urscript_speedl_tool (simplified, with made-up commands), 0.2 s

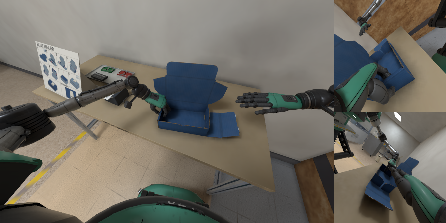R 362 384 287, -41 91 9, -89 -41 19, 30, tips 56 104 74, 27 144 96, 4 153 102, -17 145 98, -40 123 85. L -38 469 369, 12 99 3, -97 11 19, 8, tips 15 -36 121, 22 -60 124, 5 -59 123, -11 -43 56, -22 -42 51. Base. Head 10 45. Camera 1310, -1 77 64, 100 2 0

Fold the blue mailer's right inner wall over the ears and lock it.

right: speedl(in_tool([0.000, 0.000, 0.000, 0.00, 0.00, 0.00]), a=5)
right: rq_move(175)
right: set_thumb([0.037, -0.025, 0.017])
right: set_index([-0.002, -0.019, 0.022])
right: set_middle([0.000, -0.010, 0.010])
right: set_ring([0.004, -0.009, 0.010])
right: set_little([0.000, 0.000, 0.000])
left: speedl(in_tool([0.000, 0.000, 0.000, 0.00, 0.00, 0.00]), a=5)
left: rq_move(255)
left: set_thumb([0.000, 0.000, 0.000])
left: set_index([0.000, 0.000, 0.000])
left: set_middle([0.000, 0.000, 0.000])
left: set_ring([0.000, 0.000, 0.000])
left: set_little([0.000, 0.000, 0.000])
set_base([0.000, 0.000, 0.00])
set_head([0.00, 0.00])
